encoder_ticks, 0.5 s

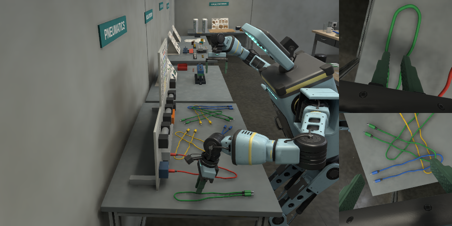R joints 140 78 -83 103 116 -110 -53, 405 -415 285, 2 25 -97, 100 -4 1, 110. L joints 117 71 -98 96 82 -70 31, 545 460 51, 27 2 -96, 8 -100 1, 20. Torso joints 409. Base. Camera 595 1331 761, 6 -91 -40, -100 -6 -2
3646,2931,1104,3221,3365,799,1440,110,3380,2854,938,3136,2979,1256,2405,20,409,0,0,2048

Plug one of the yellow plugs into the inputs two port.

3574,2916,1093,3273,3383,903,1405,54,3435,2862,990,3144,3014,1158,2375,26,409,0,0,2048
